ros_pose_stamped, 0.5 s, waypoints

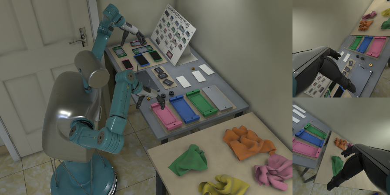R 481 -175 289, 0 0 -100, 100 0 0, 96, tips 15 -12 123, 21 106 124, 4 106 125. L 406 271 358, 0 0 -100, -100 0 0, 96, tips 15 12 123, 21 -106 124, 4 -106 125. Base. Camera 436 -1225 1318, 2 73 -68, 100 -5 -2
right_pose: {position: {x: 0.4811, y: -0.1753, z: 0.2894}, orientation: {x: -0.707, y: -0.707, z: -0.001, w: 0.000}}
right_gripper: {position: 0.0960}
right_thumb: {thumb_x: 0.0150, thumb_y: -0.0120, thumb_z: 0.1231}
right_index: {index_x: 0.0212, index_y: 0.1056, index_z: 0.1243}
right_middle: {middle_x: 0.0040, middle_y: 0.1063, middle_z: 0.1253}
left_pose: {position: {x: 0.4062, y: 0.2711, z: 0.3577}, orientation: {x: -0.707, y: 0.707, z: 0.000, w: 0.001}}
left_gripper: {position: 0.0960}
left_thumb: {thumb_x: 0.0152, thumb_y: 0.0120, thumb_z: 0.1231}
left_index: {index_x: 0.0212, index_y: -0.1057, index_z: 0.1242}
left_middle: {middle_x: 0.0041, middle_y: -0.1062, middle_z: 0.1253}
base: {forward: 0.0000, left: 0.0000, turn_left: 0.000}

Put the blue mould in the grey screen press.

right_pose: {position: {x: 0.4816, y: -0.1737, z: 0.2893}, orientation: {x: -0.707, y: -0.707, z: 0.000, w: 0.000}}
left_pose: {position: {x: 0.4067, y: 0.2727, z: 0.3572}, orientation: {x: -0.707, y: 0.707, z: 0.000, w: 0.000}}
base: {forward: -0.0017, left: -0.0249, turn_left: 0.010}
